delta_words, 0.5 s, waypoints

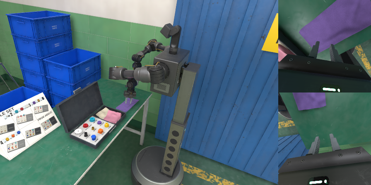R 34 912 1778, 0 100 -1, -93 0 36, 34. L -27 978 1505, -12 99 3, 96 11 25, 35. Base. Camera 1845, 4 50 87, 100 -8 0

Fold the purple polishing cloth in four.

R left 1 tipaway 0 L left 2 down 15 away 39 tipaway 1 ccw 32 tipright 5 open 3 B500500500
